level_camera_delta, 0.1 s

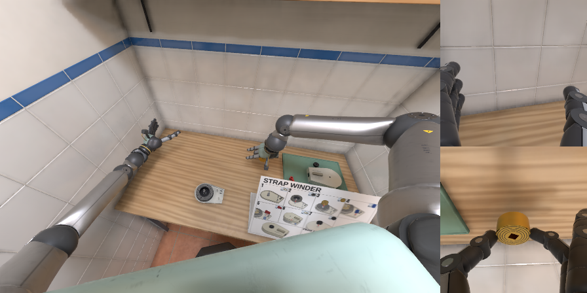R 236 644 460, 8 93 37, -98 1 19, 39, tips 0 -30 145, 23 85 143, 0 27 146, -23 85 143. L -297 562 589, 42 -3 91, 91 6 -42, 126, tips 0 76 145, 23 -74 147, 0 -74 147, -23 -74 147. Camera 766, 0 77 63, 100 0 0

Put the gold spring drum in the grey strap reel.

R447498497500491500485t500517495i500505497m500475491r500505497 L500500500500500500500t500500500i500500500m500500500r500500500
